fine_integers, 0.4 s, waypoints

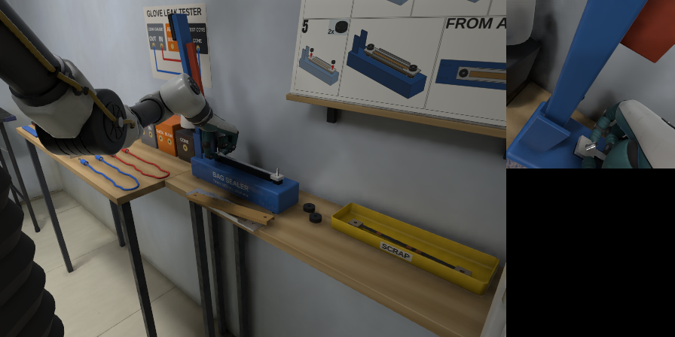R 608 -309 70, 0 0 -100, 73 -69 0, 8, tips 16 31 107, 18 62 109, 7 45 63, -10 43 56, -22 42 51. Base. Camera -237 -477 424, 91 9 -41, 8 -100 -3
60786,-30857,6999,28828,12414,-53,796,1604,3054,10727,1840,6247,10897,679,4452,6312,-999,4298,5565,-2178,4155,5110,0,0,0

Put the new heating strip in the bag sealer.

60780,-30884,7009,28841,12382,-56,1325,1579,2617,10781,1814,6655,10905,676,4460,6313,-1016,4283,5559,-2124,4111,5154,4,-15,-1
